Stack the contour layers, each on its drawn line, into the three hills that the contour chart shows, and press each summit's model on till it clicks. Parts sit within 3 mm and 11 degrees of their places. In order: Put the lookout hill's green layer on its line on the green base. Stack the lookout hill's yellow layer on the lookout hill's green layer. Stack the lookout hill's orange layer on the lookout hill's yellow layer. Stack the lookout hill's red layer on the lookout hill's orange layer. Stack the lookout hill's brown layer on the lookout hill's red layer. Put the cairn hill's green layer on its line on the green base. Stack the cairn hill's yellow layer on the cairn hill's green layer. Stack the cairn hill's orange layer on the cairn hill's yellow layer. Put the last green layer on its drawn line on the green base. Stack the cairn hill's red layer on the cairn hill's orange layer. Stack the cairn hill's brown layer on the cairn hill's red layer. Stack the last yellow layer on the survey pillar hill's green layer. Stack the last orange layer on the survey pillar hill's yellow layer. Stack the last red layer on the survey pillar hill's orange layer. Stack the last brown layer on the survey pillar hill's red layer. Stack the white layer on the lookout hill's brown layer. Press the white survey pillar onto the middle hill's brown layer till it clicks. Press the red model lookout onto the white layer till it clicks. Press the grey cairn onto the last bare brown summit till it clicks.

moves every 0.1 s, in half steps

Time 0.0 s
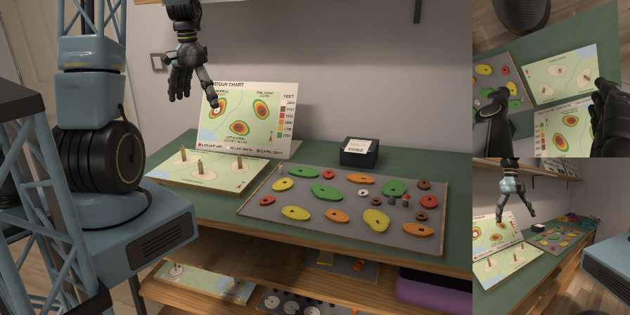C524 R463584555500600500431500573152t500408676i530590678m500590678r470590678e445452459

hold
B505500500
B516500500
B527500500
B529500500
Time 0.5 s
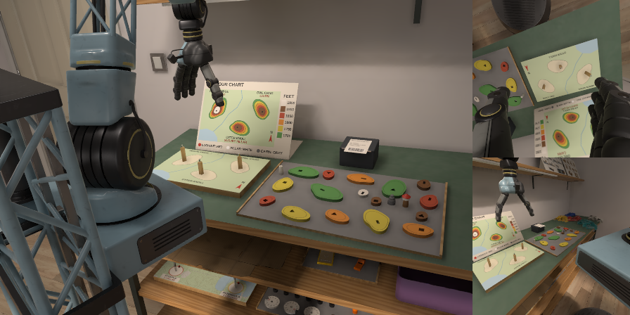C524 R468584561500600500431500573152t500408676i530590678m500590678r470590678e449452463

B518500500
hold
hold
hold
hold
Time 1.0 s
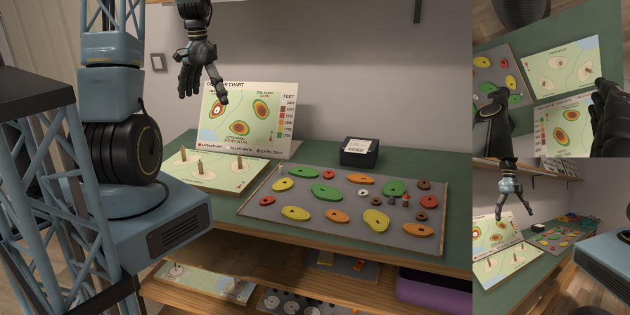C524 R470584563500600500431500573152t500408676i530590678m500590678r470590678e453452466

R511500494500506500500t500502500i500498500m500498500r500498500
R526498486500514500500t500506500i500494500m500494500r500494500
R556498475500528500500t500509500i500491500m500491500r500491500
R581500465500540500500t500510500i500490500m500490500r500490500
R597500456500548500500t500510499i500490499m500490499r500490499
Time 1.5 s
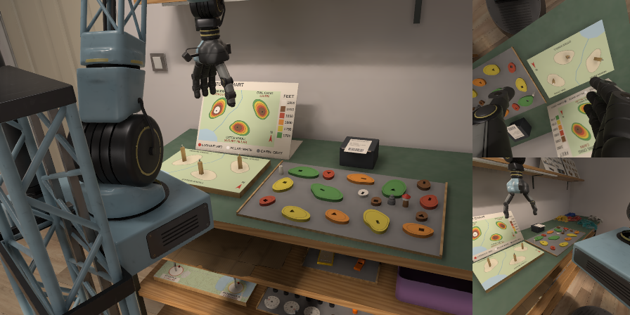C524 R482583557500600500449500586138t500418677i530579679m500579679r470579679e454452464

R604500452500550500500t500508499i500489499m500489499r500489499
R608506453500550500500t500507500i500489500m500489500r500489500
R608514453500550500500t500506500i500489500m500489500r500489500
R608536453499550499500t500507500i500489500m500489500r500489500
R608556453499550499500t500508500i500489500m500489500r500489500
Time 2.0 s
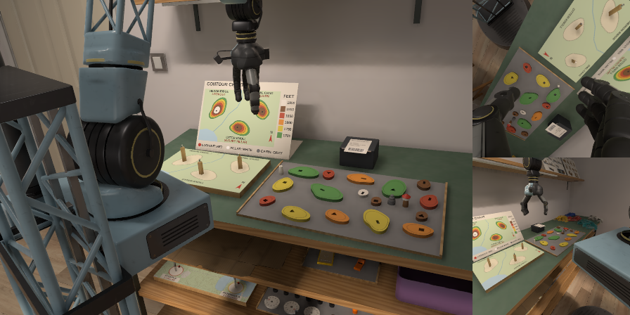C524 R510588545500600500491500600110t500428676i530562678m500562678r470562678e461452463

R610576451499550499500t500508499i500489500m500489500r500489500
R610586451500550500500t500509499i500489500m500489500r500489500
R607592451501550499500t500509500i500489500m500489500r500489500e553538551
R607594451501550499500t500510500i500495500m500495500r500495500
R606594453500550497500t500510500i500496500m500496500r500496500
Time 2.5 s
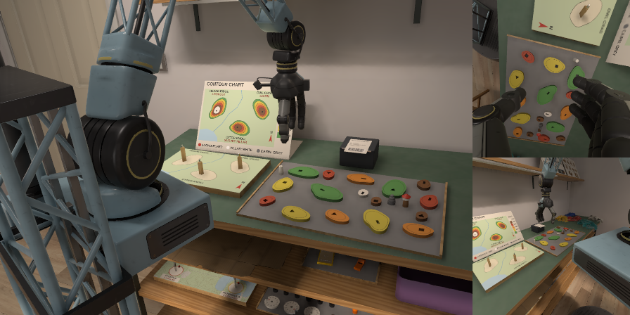C524 R537610533499600500535500594085t500440676i530549678m500549678r470549678e474461474

R608592453500550497500t500511500
R601588455501548499500t500499500i500499500m500499500r500499500
R592578459501546499500t500505500i500495500m500495500r500495500
R568558470501536499500t500501500i500499500m500499500r500499500
R543536483500522497500t500505500
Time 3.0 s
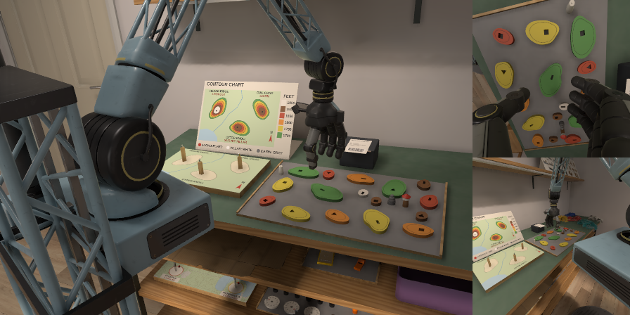C524 R559630523499600500567500574075t500447676i530545678m500545678r470545678e492474484

R518516492500510497500t500502500i500501500m500501500r500501500
Rt500509500i500496500m500496500r500496500
Rt500501500i500501500m500501500r500501500
Rt500502500i500501500m500501500r500501500
Rt500499500
hold
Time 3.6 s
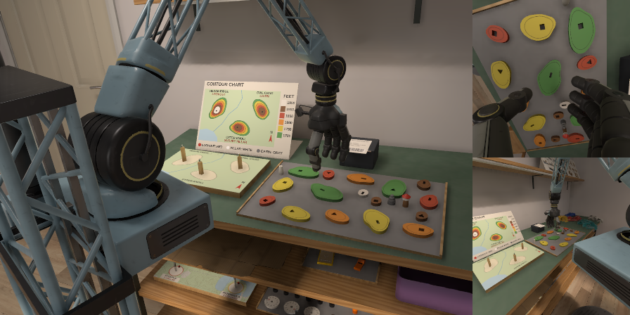C524 R561631523500600500569500573071t500451676i530546678m500546678r470546678e493475485

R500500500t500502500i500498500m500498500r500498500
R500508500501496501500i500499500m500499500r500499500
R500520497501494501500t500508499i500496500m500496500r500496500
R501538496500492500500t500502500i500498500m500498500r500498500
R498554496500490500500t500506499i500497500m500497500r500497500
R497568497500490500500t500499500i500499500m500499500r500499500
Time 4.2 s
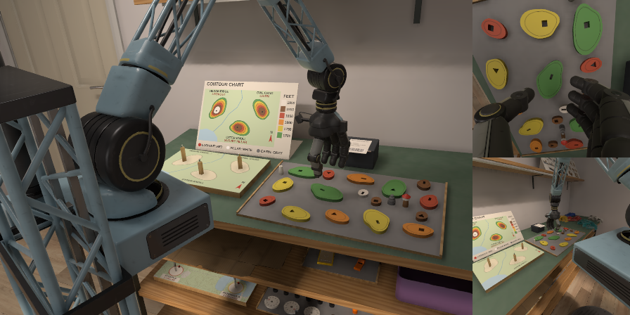C524 R560638522500600500565500576064t500456676i530543678m500543678r470543678e497479486

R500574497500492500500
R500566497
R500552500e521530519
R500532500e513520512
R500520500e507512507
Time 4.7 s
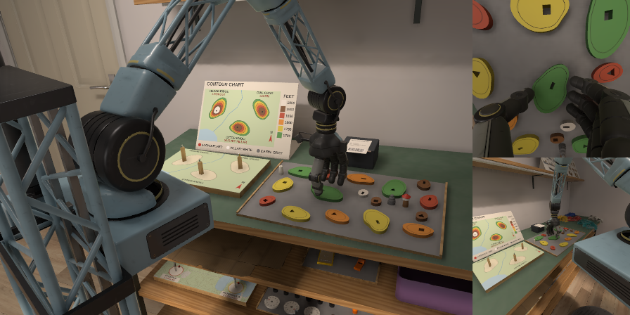C524 R560652522500600500562500579064t500455676i530543678m500543678r470543678e504487491

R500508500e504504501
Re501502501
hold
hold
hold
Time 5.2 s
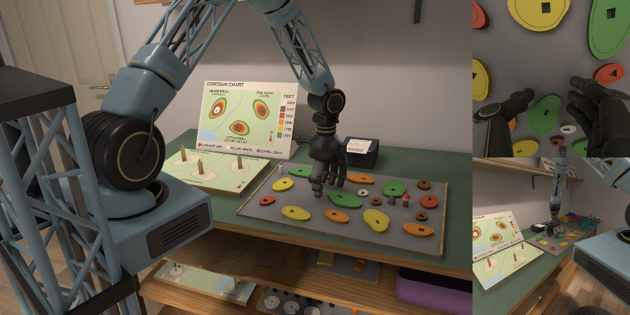C524 R560654522500600500562500578064t500455676i530543678m500543678r470543678e504488491

hold
R501484499500502500500t500498500i500502500m500502500r500502500
R501462499500508500500t500495500i500505500m500505500r500505500
R503430497500528500500
R504410493500550500500
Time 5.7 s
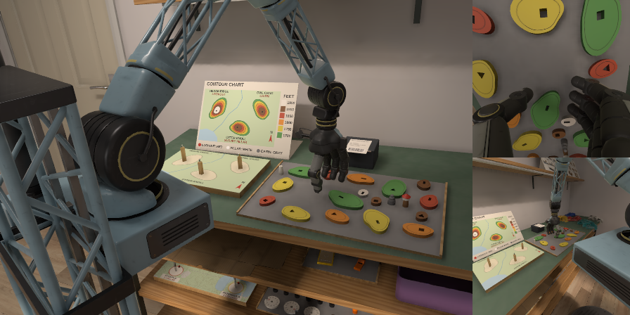C524 R561646522500600500568500573070t500452676i530546678m500546678r470546678e501484490

R505410491500570500500
R508426488500582500500
R509456490499588501500
R509482490499590501500e466506531
R509498490499588501500e472516537
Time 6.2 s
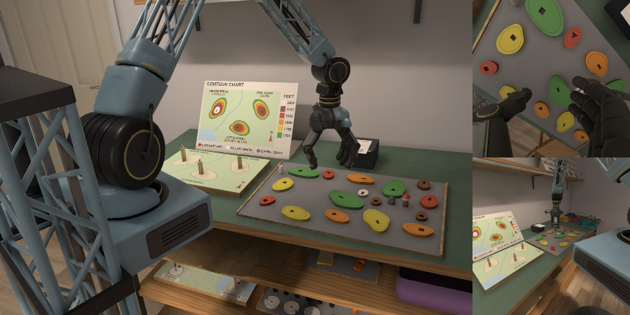C524 R563631519500600501599500512073t500451676i530547678m500547678r470547678e489477491

R509500490499588499500
R509500487499588499500
R509500487499588499500
R511500488500588500500
R511500488500588500500
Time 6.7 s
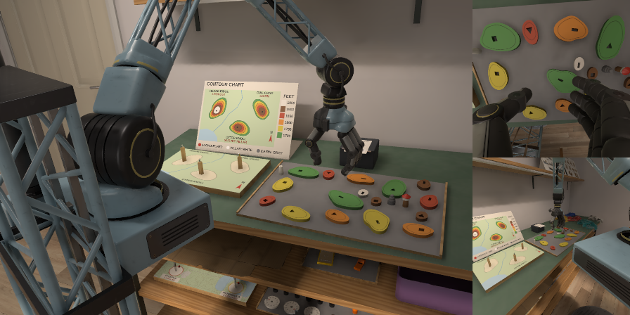C524 R565631516500600500579500438073t500451676i530547678m500547678r470547678e483482499

R509502490500588500500
R508500488499588499500e476528538
R508500488499588499500e476530538
R508500488499588499500e480530536
R511502488500588500500e485530535
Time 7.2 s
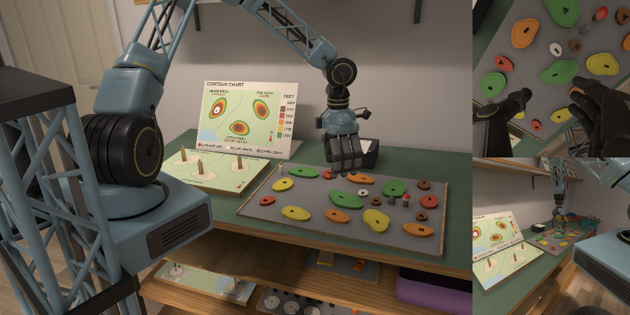C524 R567631513500600500512500401073t500451676i530547678m500547678r470547678e478488507

R511500488500588500500
R509500487500588500500
R509500487499586499500
R509500487499584499500
R508500491500578500500e487534529
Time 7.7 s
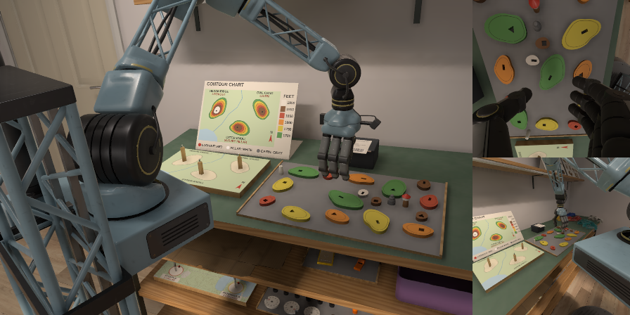C524 R570631510500600500440500420073t500451676i530547678m500547678r470547678e475496515

R505500494500562500500e491528522
R505502494500540500500e495520514
R503500497500518500500e499508504
R500500497500506500500
hold
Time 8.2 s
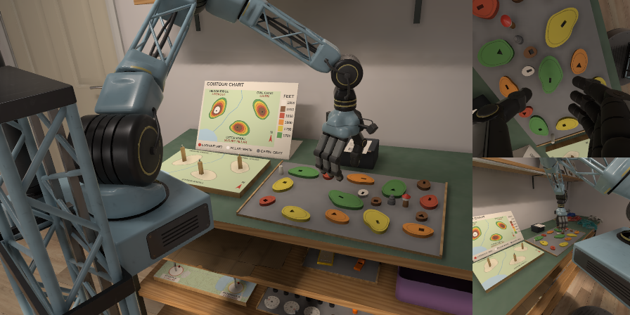C524 R571631509500600500417500444073t500451676i530547678m500547678r470547678e474500518

hold
hold
R500508500500498500500t500504500i500497500m500497500r500497500
R500520500500496500500t500503500i500499500m500499500r500499500
R501538499500494500500t500510499i500495500m500495500r500495500
R500552497500494500500t500502500i500498500m500498500r500498500
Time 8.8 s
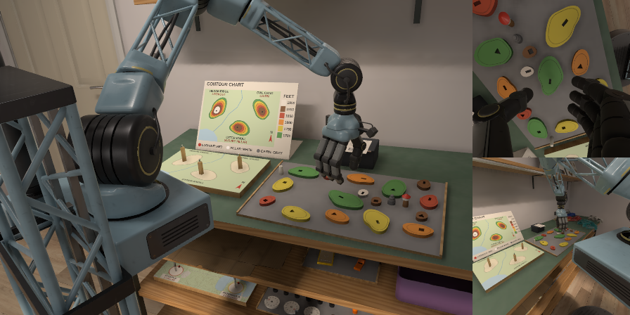C524 R571635509500600500419500442068t500454675i530546678m500546678r470546678e475502519

R500566497500494500500t500505500i500497500m500497500r500497500
R500572497500494500500t500498501i500499500m500499500
R500566500e521538516
R500550500
R499534501
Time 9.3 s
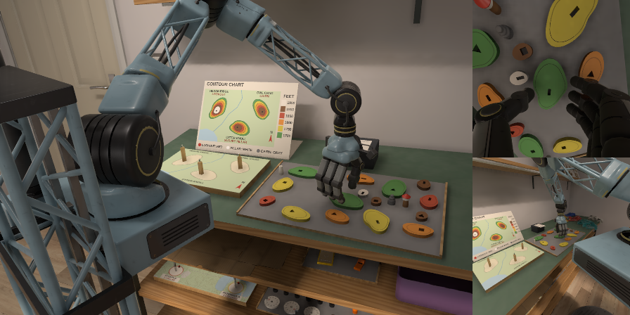C524 R571651509500600499421499439064t500456676i530544678m500544678r470543678e481510522

R500520500
R501510499
hold
hold
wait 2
R500502497
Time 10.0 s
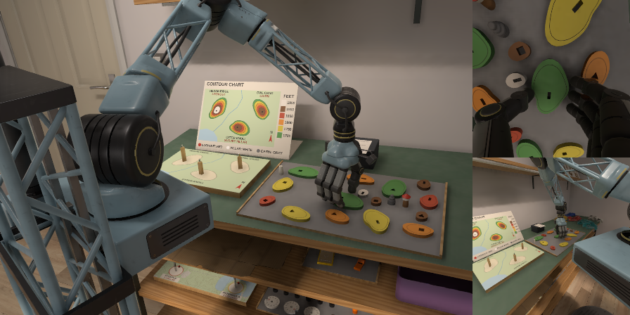C524 R571654509500600500421500439065t500455676i530544678m500544678r470543678e482512522

R500504497
R500506497
hold
hold
R500500500
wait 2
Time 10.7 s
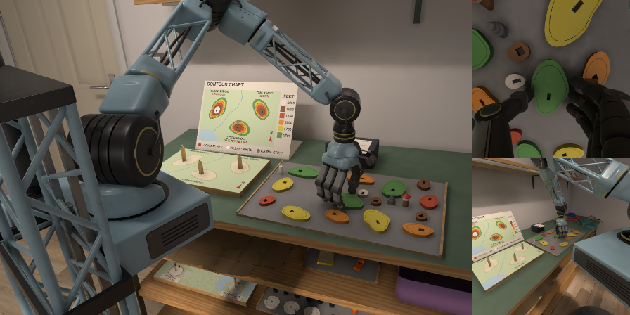C524 R571654508500600500421500439065t500455676i530544678m500544678r470543678e483512522

Rt500499499
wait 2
Rt500504500i500496500m500496500r500496500
Rt500508501i500493500m500493500r500493500
Rt500511501i500490500m500490500r500490500
Rt500512500i500489500m500499500r500489500
Rt500512500i500488500m500502500r500488500
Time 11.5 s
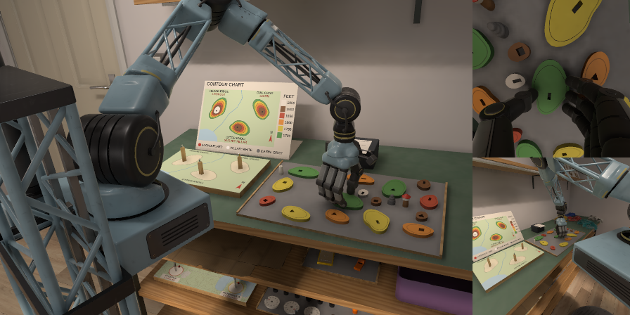C524 R571654508500600500421500439050t500464676i530534678m500538678r470532678e483512522

Rt500512500i500488500m500503500r500488500
Rt500500499i500499500r500488500
R499502499t500503499i500497499m500497500r500501500
Rt500507498i500496498m500495500r500501499
Rt500510497i500494498m500494499r500500498
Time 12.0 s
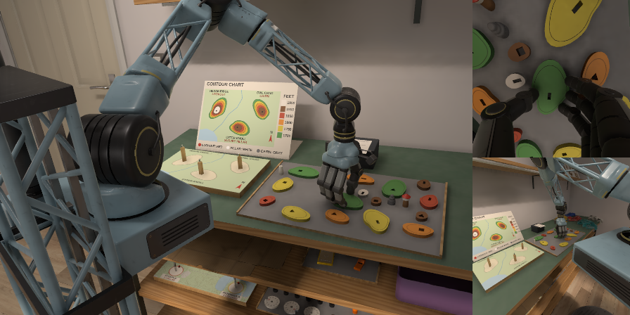C524 R571654508500600500421500439050t500465676i530534679m500538678r470526678e482512522

hold
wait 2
R497484500
R490462505500498500500
R472430515500490500500
R450408530500480500500
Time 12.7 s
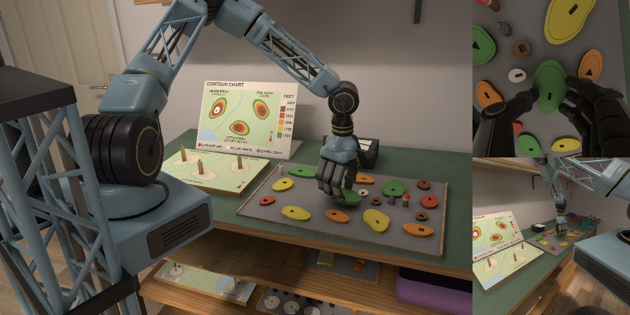C524 R568647509500600500422500437050t500465676i530534679m500538678r470527678e478506521

R421400547500472500500e400422479
R398406558500466500500e383424477
R384434567499462501500
R381464567499460501500
R381488567499462501500
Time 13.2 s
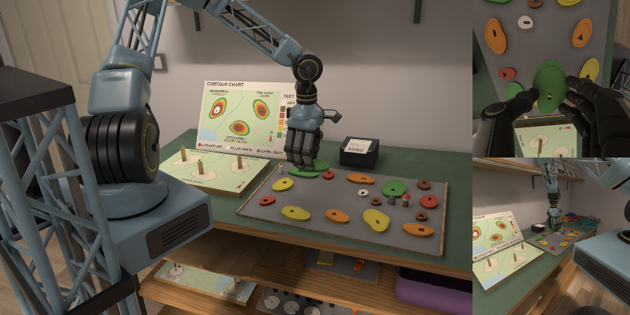C524 R544628523501600500444500417050t500465676i530534679m500538678r470527678e452489515

R381496570499462501500
R380498569499462501500e416482485
R383500569500462500500e420484484
R381500567501462501500e424486482
R380498566500462503500e430486479
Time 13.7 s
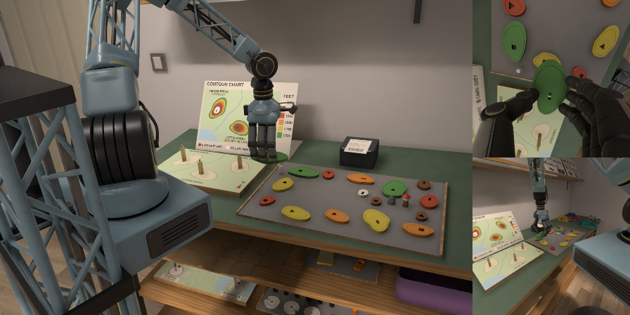C524 R514628541501600500474500403050t500465676i530534679m500538678r470527678e431483510

R383498566500462503500e433490479
R384500567500462500500e437494480
R383500569500462500500e438496481
R383500569501462501500e443498483
R381500567500462503500
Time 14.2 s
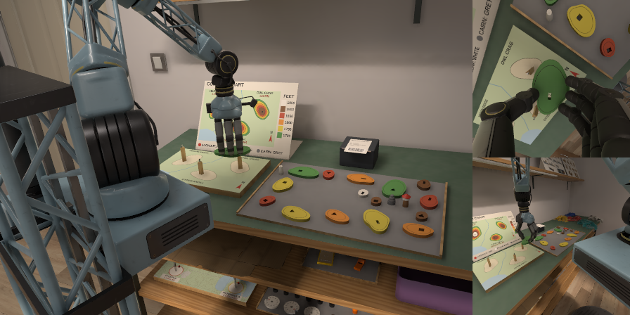C524 R484627558501600500508500400050t500465676i530534679m500538678r470527678e415482505

R383500566501462501500
R383498566501462501500
R384498565501464501500
R391500563500464500500
R402502557500466500500e459518500
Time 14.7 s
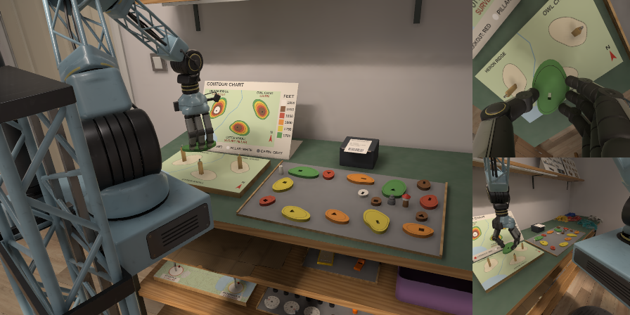C524 R454627574500600500539500408050t500465676i530534679m500538678r470527678e402484503

R427506541501474501500
R454510526501484501500
R481510512501492501500
R493504505
hold
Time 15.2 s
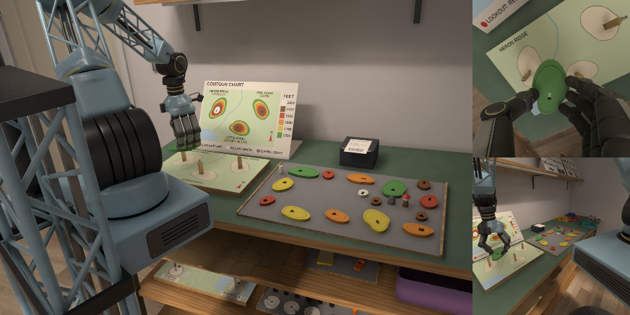C524 R443629581500600500552500415050t500465676i530534679m500538678r470527678e398487503

hold
hold
hold
R498498514
R494498533
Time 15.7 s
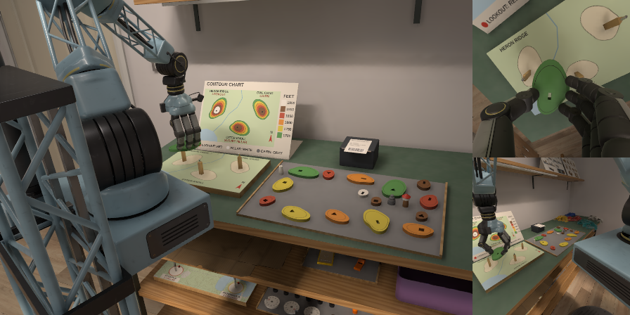C524 R443629582500600500552500414050t500465676i530534679m500538678r470527678e398487504

R488500560
R486502577
R489508568
R492512547501498499500
R495508523
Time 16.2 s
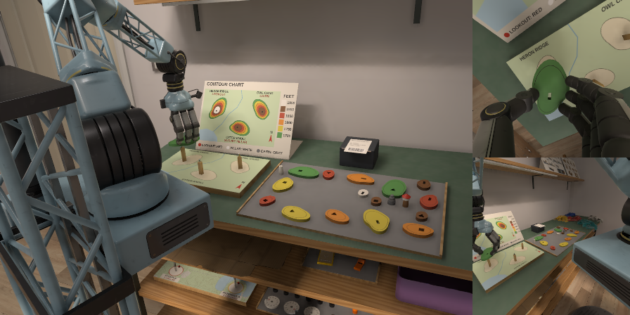C524 R440630597501600500552499415050t500465676i530534679m500538678r470527678e398496511

hold
R500500500
hold
hold
R501500499
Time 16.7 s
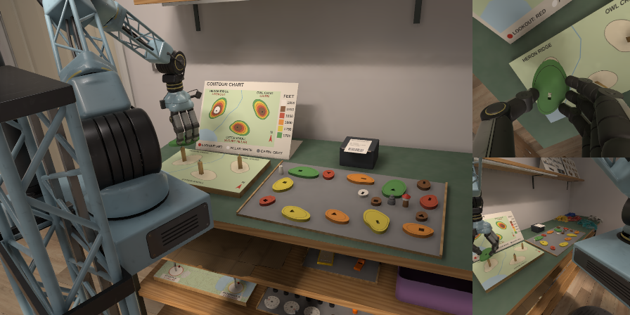C524 R440631598501600500553500415050t500465676i530534679m500538678r470527678e398497512

R501502499
R503506500
R500508500
R500510500
R500510500
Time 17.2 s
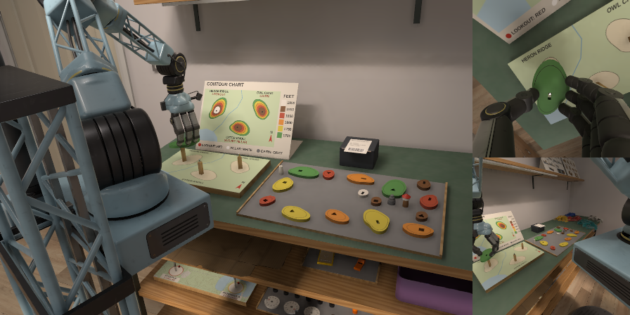C524 R440633598501600500553500415050t500465676i530534679m500538678r470527678e398498512

R501510499
R500510500
R500510500
R500510500
R501510499
